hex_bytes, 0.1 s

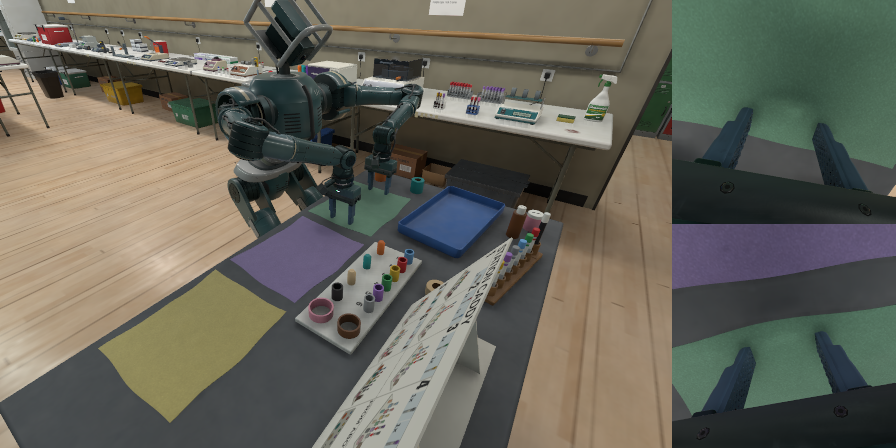R 27 584 940, 0 100 0, -82 0 57, 60. L 170 584 1148, 0 100 -1, -82 0 57, 60. Base. Camera 1333, 1 55 84, 100 -1 0

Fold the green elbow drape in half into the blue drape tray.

800800800800800800758800800800800800800754800800800
